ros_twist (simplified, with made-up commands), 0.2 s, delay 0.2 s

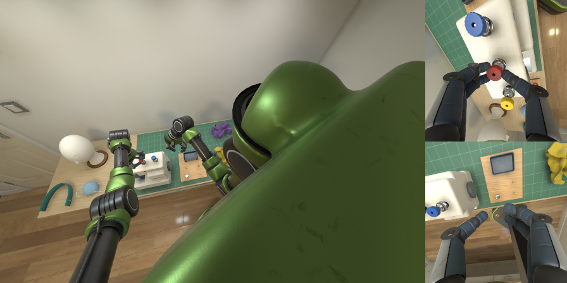R 485 -241 1096, 0 0 -100, -70 -71 0, 28, tips 0 -23 146, 12 22 147, -12 22 147. L 641 -59 1041, 11 -22 -97, -40 88 -25, 17, tips 0 17 145, 12 -18 146, -12 -17 146. Base. Camera 77 -54 1833, 33 -41 -85, -78 -62 0

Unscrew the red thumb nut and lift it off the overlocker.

right_twist: {linear: {x: 0.000, y: 0.000, z: 0.000}, angular: {x: 0.00, y: 0.00, z: 0.00}}
right_gripper: {position: 0.028}
right_thumb: {thumb_x: 0.000, thumb_y: 0.000, thumb_z: 0.000}
right_index: {index_x: 0.000, index_y: 0.000, index_z: 0.000}
right_middle: {middle_x: 0.000, middle_y: 0.000, middle_z: 0.000}
left_twist: {linear: {x: -0.003, y: -0.007, z: 0.000}, angular: {x: 0.02, y: 0.01, z: 2.08}}
left_gripper: {position: 0.002}
left_thumb: {thumb_x: 0.000, thumb_y: 0.000, thumb_z: 0.000}
left_index: {index_x: 0.000, index_y: 0.000, index_z: 0.000}
left_middle: {middle_x: 0.000, middle_y: 0.000, middle_z: 0.000}
cmd_vel: {linear: {x: 0.000, y: 0.000}, angular: {z: 0.00}}
